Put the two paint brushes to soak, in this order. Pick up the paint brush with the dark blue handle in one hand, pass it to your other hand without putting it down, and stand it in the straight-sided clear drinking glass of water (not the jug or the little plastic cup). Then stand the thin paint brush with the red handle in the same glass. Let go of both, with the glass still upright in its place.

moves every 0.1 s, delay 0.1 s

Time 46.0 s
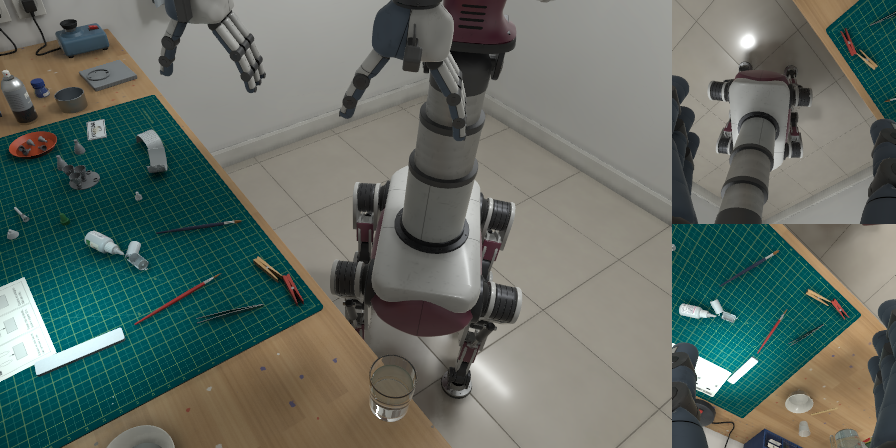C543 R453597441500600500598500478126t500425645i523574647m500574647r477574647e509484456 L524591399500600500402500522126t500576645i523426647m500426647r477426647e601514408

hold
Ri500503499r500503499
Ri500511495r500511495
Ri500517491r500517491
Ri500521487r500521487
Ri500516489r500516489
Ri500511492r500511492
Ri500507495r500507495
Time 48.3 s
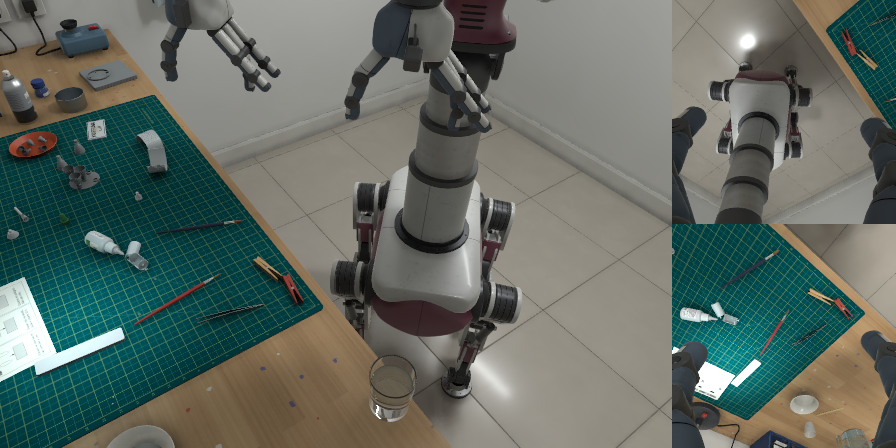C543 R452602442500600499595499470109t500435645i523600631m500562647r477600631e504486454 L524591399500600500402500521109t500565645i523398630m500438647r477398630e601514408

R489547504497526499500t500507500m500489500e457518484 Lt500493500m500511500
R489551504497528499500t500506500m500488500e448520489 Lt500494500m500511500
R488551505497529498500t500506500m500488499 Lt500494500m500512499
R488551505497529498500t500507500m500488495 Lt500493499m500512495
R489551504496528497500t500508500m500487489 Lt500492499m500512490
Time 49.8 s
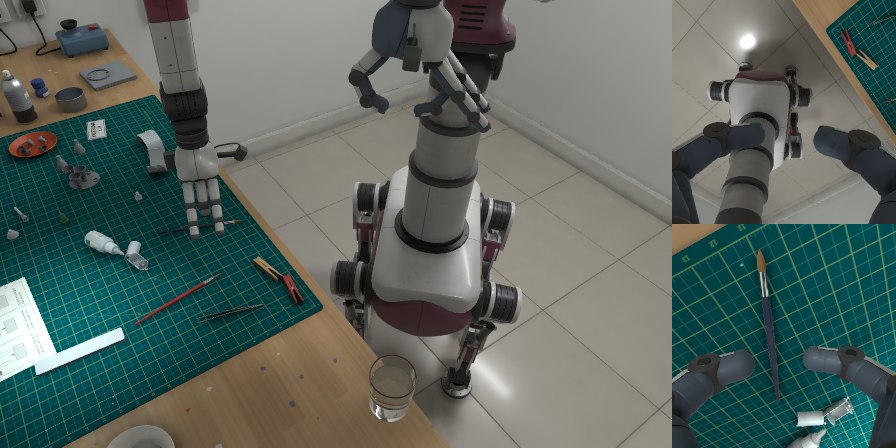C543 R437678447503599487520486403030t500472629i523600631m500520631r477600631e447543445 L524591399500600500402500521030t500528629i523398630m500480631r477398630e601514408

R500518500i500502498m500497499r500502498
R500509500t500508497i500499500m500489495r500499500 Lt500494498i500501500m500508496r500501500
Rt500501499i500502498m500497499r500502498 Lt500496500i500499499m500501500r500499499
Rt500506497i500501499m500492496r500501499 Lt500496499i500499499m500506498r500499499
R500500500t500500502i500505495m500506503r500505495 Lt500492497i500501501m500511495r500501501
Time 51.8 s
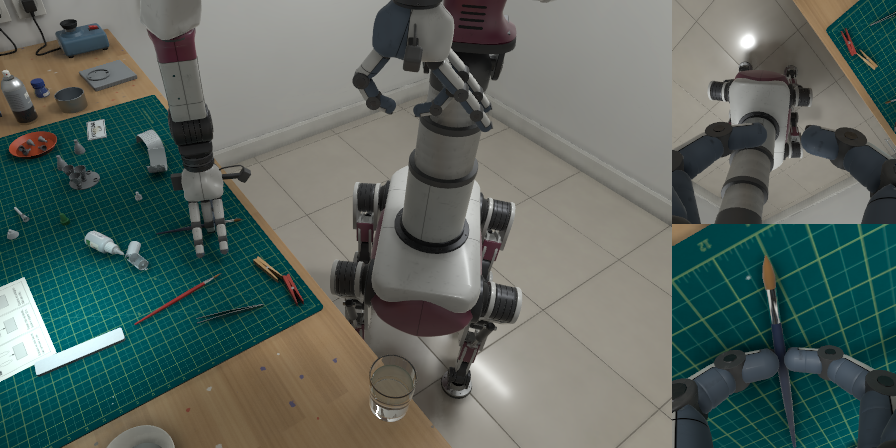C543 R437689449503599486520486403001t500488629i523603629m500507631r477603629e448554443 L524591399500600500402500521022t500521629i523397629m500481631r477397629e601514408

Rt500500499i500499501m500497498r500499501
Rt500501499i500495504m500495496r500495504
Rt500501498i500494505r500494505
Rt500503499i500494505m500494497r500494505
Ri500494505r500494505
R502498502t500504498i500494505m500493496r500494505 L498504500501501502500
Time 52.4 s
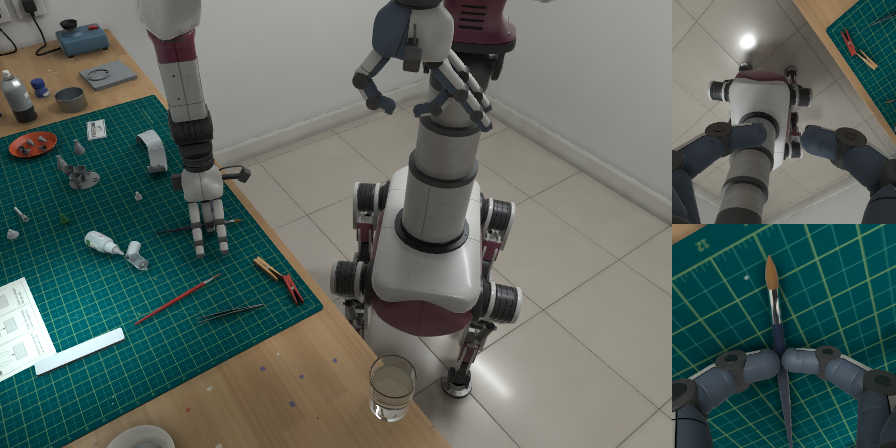C543 R437689449503599486520486403001t500488628i523597634m500506631r477597634e448554443 L524591399500600500402500521022t500521629i523397629m500481631r477397629e601514408

R506494504i500493505m500492496r500493505 L496511499503503506500
R513486505t500505497i500495503m500491495r500495503 L493520498507506512500
R522477505t500506497 L490529497511509519500
R533469501498498497500i500496502r500496502 L487536497513511524500
R543464495494494493500i500494504r500494504 L486539497513511527500
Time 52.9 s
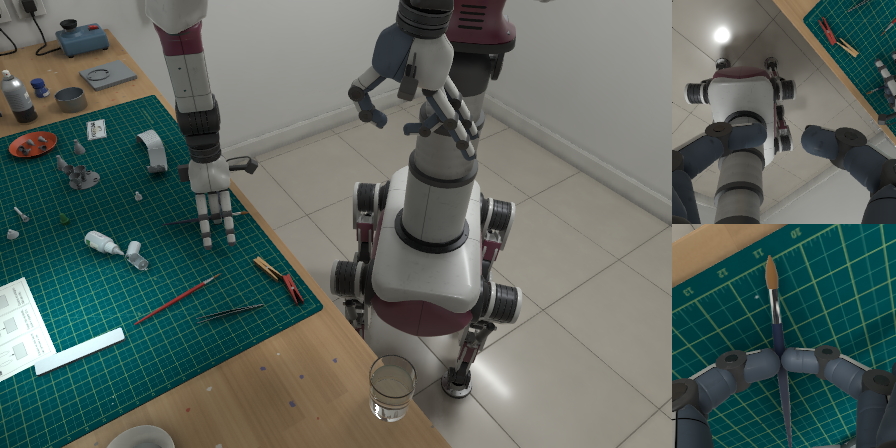C543 R444681451503599486520485403000t500488629i523589640m500506631r477589640e454546439 L520601399480597513407477530022t500521629i523397629m500481631r477397629e609529399

R548464488488489488500i500493504m500490494r500493504 L485540497512511529500
R551466480483484484500 L484540497512511530500
R550471474478481481500 L484540497510510530500
R548476470474480480500 L485540497509508530500
R545479470470480481500i500498501r500498501 L484539498508507529500
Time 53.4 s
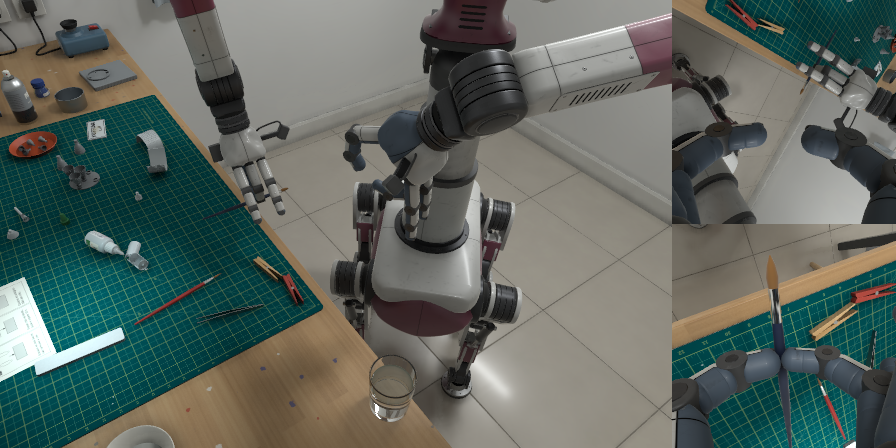C543 R470664440532587463536453420000t500488629i523582644m500506631r477582644e448536446 L511621398442571540439429536022t500521629i523397629m500481631r477397629e621569394

R542480471468481482500 L484538499507506528500
R539482472467483483500 L481538501506504527500
R538484473467485483500 L479539502506503525500
R532486477469488485500 L477536505504502520500
R525489482472492488500 L475529509503501514500
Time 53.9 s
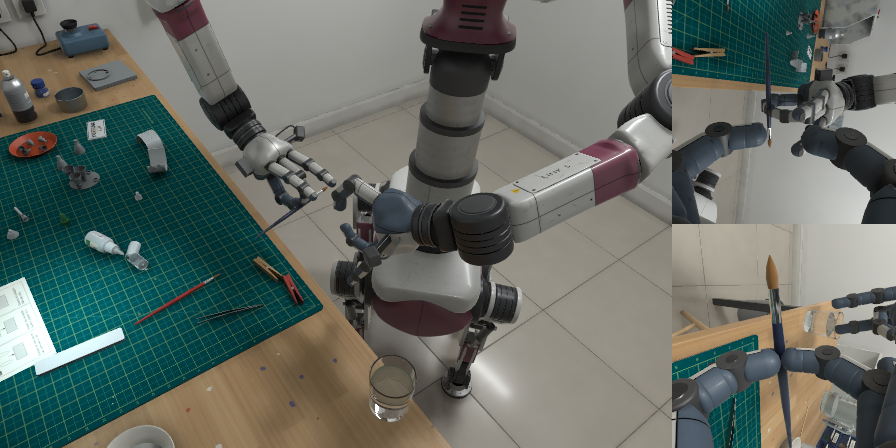C543 R492653424567543440533410472000t500488629i523580644m500506631r477580644e440552452 L501640399422531554482406528022t500521629i523397629m500481631r477397629e609601409

R516493488478495491500 L478519510501500508500
R508498494486497494500 L485509508
R503500497493498497500 L492503505
R502500499497500499500
hold
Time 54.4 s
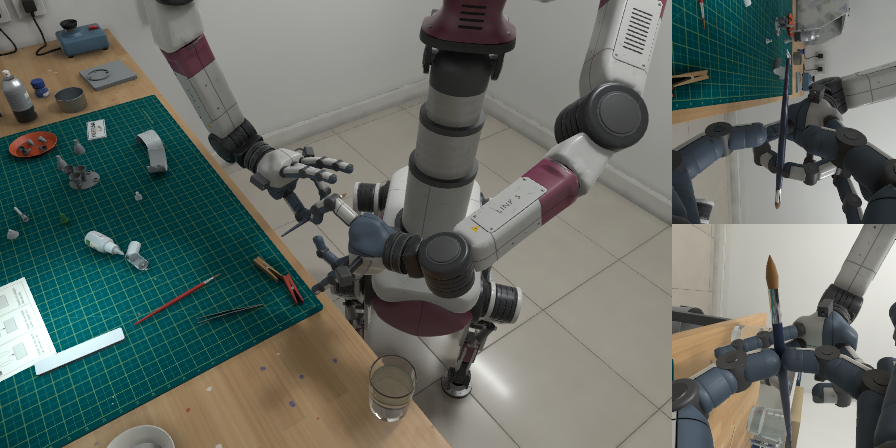C543 R498650420575518437524403501000t500488629i523580645m500506631r477580645e440562452 L492647403419522555492404527022t500521629i523397629m500481631r477397629e600605414

hold
L499501500
L496502504
L492503510t500498500
L489504511t500496499i500502502m500504498r500502502
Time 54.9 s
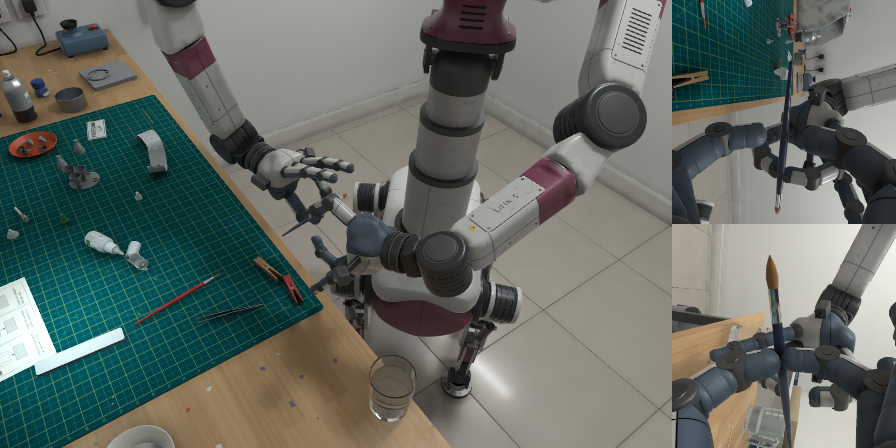C543 R498650420575518436524403501000t500488629i523580645m500506631r477580645e440562453 L491647404419523555491404527022t500521629i523397629m500481631r477397629e599605415

L488504509t500497500i500501500m500503500r500501500
R499500500 L490503506t500498500i500501501m500503499r500501501
L494502503t500498499i500505504m500504498r500505504
R500500500 Lt500501500i500499499m500501500r500499499
L500500501t500500501m500499501
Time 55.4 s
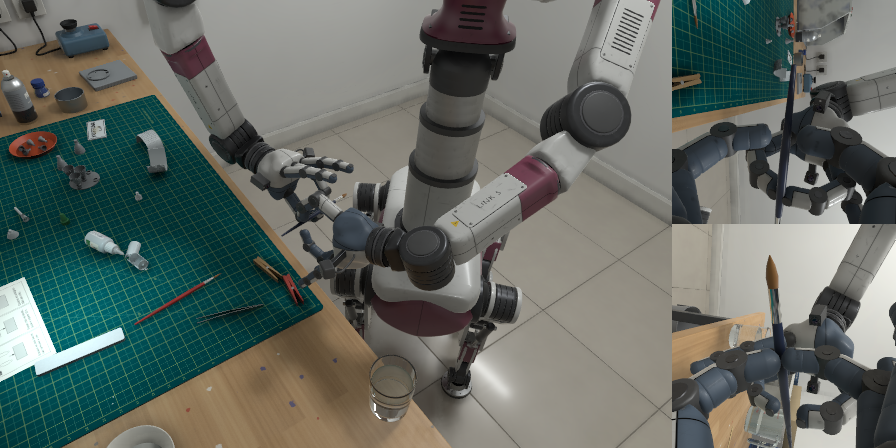C543 R498650420575518436524403501000t500488629i523580645m500506631r477580645e440562453 L487649407419523555491404527015t500517628i523400632m500485629r477400632e595606417

Lt500497501m500502502
Lt500496501m500504501
Lt500495500
Lt500495500m500505500
Lm500505500
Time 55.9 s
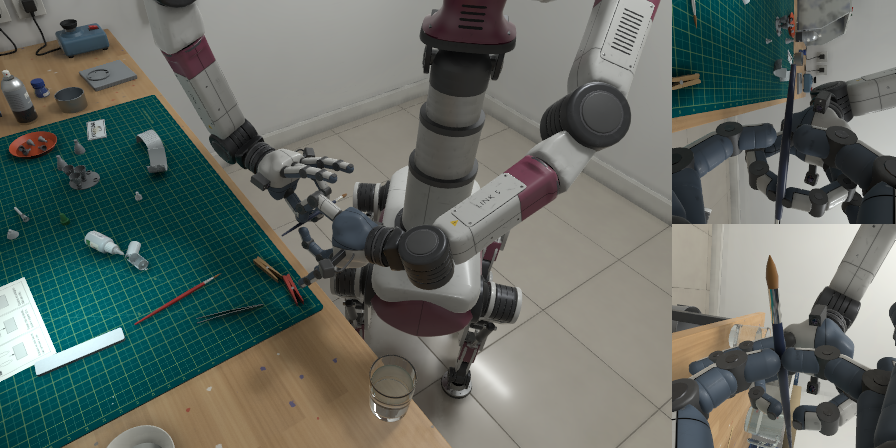C543 R498650420575518436524403501000t500488629i523580645m500506631r477580645e440562453 L487649408419523555491404527009t500515629i523398629m500488631r477398629e595606417

Lt500496500m500505500
Lt500501500m500505500
Lt500500499i500500501m500502499
Lt500498498i500503503m500504497r500503503
Li500506505r500506505
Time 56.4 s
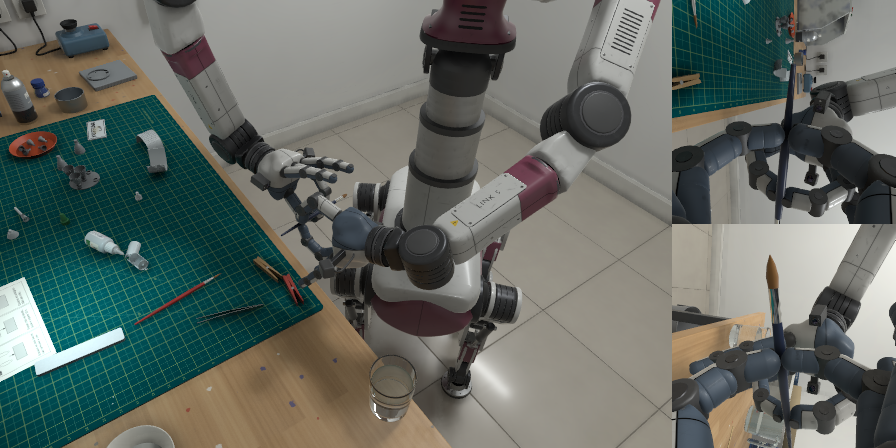C543 R498650420575518436524403501000t500488629i523580645m500506631r477580645e440562453 L487649408419523555491404527002t500512629i523398629m500493631r477398629e595606417

Lt500496498i500506505m500504498r500506505
Li500506505r500506505
Li500506505r500506505
Li500507505r500507505
Lr500507504
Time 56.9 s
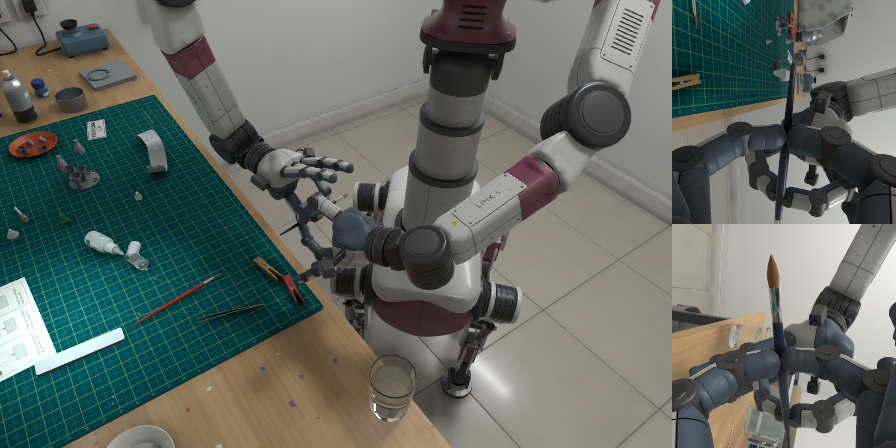C543 R498650420575518436524403501000t500488629i523580645m500506631r477580645e440562453 L487649408419523555491404527000t500511629i523406636m500494630r477406636e595606417

Rt500505497i500499500m500493496r500499500 Lt500496498m500505497r500505503
R500499500t500502499m500498499 L500499500t500494497i500505503m500508496r500506504
R500498500t500499500i500501500m500501500r500501500 L500498500i500505503r500507504
Rt500498500i500501500m500502500r500501500 Li500506503m500508495
R499499501t500496500m500503500 Li500505502m500509495
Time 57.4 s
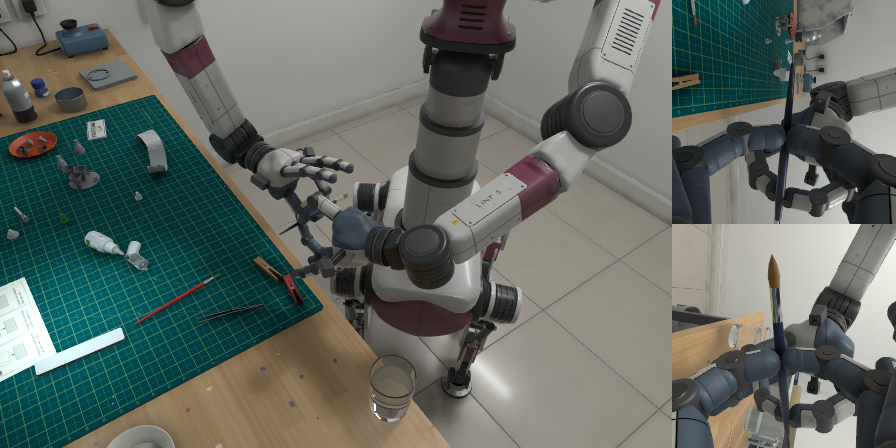C543 R498650420575518436524403501002t500488629i523580644m500507631r477580644e440561453 L487648408419523555491404527000t500511629i523414641m500494631r477416643e596606417

R493499505t500495500m500505500 Li500504502r500503501
R483498510501500501500t500490501i500511494m500512500r500511494 L501500499i500505502r500504501
R466499511507500505500t500494500i500516490r500516490 L505497493498500501500
R452502507514501510500i500515490r500515490 L510493485494498502500
R446508497521502516500 L515488472485495505500
